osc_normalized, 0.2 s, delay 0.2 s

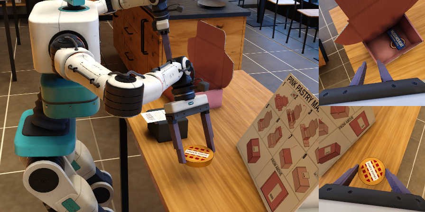R 405 -378 875, 17 -37 -91, -91 -41 0, 99. L 451 294 957, 21 0 -98, -17 -98 -4, 40. Base. Camera 111 -1368 1511, 16 89 -43, 99 -17 1

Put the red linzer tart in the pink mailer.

[-0.002, 0.007, 0.002, 0.000, 0.000, 0.000, -0.51, 0.000, 0.000, 0.000, 0.000, 0.000, 0.000, 0.37, 0.000, 0.000, 0.000]
